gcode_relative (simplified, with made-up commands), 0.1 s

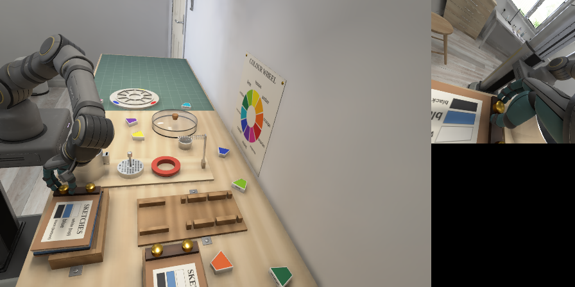R 258 -350 874, 0 0 -100, -83 56 0, 31, tips 11 18 105, 20 61 106, 5 62 105. Base. Camera 437 -879 1350, 29 79 -54, 95 -27 13

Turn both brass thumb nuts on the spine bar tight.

G91 G1 X0.3 Y0.4 Z8.3 A-0.2 B-0.1 C0.3 S35.9
